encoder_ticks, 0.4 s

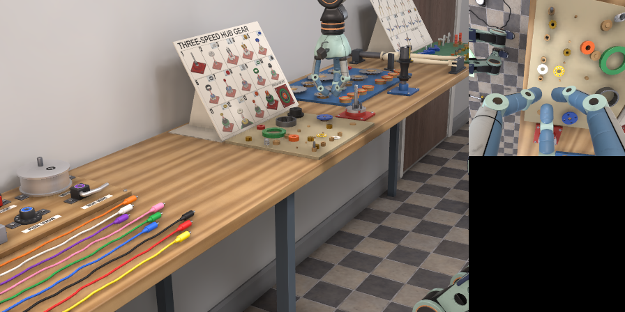R joints -21 15 113 -6 43 35, 390 151 139, 0 -1 -100, 98 -18 1, 16, tips 0 -16 147, 13 8 146, -14 8 147. Torso joints 244. Base. Camera -613 1503 551, 67 -66 -33, -71 -70 -4
1810,2216,3336,1985,2542,2448,16,0,-16,147,13,8,146,-14,8,147,244,0,0,2048

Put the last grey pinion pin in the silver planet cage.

1675,2302,3314,1957,2489,2699,16,0,-16,146,13,8,146,-14,8,146,244,0,0,2048
